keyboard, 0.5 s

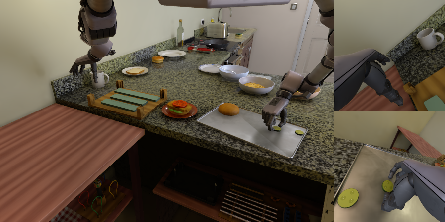R 466 526 810, 10 98 -16, -89 1 -45, 25, tips 16 19 108, 23 74 109, 5 44 75, -11 40 66, -27 38 59. L -404 367 1066, -21 97 8, 84 22 -49, 96, tips 15 12 123, 26 -105 124, 5 -106 125, -16 -106 122, -40 -102 103. Base. Camera 530, 0 47 88, 100 1 0

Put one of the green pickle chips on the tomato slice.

R> a1 f1 s1 x8 thumb 0 6 0 index 0 -3 0
